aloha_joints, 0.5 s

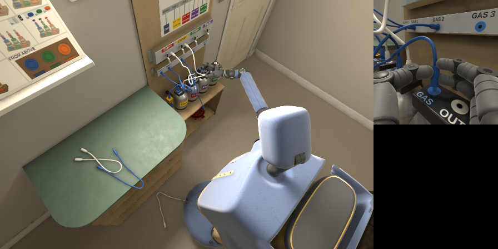R joints 15 39 17 65 -65 31 106, 856 -602 810, 75 65 6, 66 -76 1, 6, tips 0 -15 157, 15 10 161, -15 15 160. Torso joints 640. Base. Camera 151 317 1950, 32 -36 -88, -69 -72 5
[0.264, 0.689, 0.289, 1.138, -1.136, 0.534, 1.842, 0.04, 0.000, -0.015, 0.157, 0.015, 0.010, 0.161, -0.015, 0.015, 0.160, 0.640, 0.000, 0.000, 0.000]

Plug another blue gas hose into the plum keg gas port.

[0.266, 0.690, 0.287, 1.131, -1.137, 0.537, 1.839, 0.00, 0.000, 0.000, 0.148, 0.015, -0.005, 0.151, -0.015, 0.000, 0.152, 0.640, 0.000, 0.000, 0.000]
